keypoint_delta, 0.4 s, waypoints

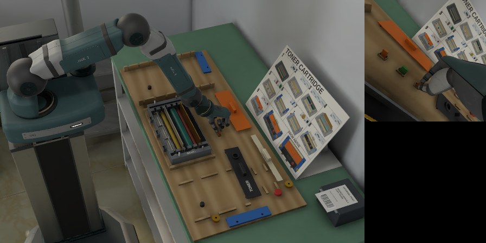R 137 1342 1300, 3 100 -4, 94 -1 34, 0, tips 15 39 124, 16 53 125, 6 44 66. Base. Camera 1386, 0 71 71, 100 0 0

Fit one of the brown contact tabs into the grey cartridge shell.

R495461497500501501500501501t501513495i502487495m500500498
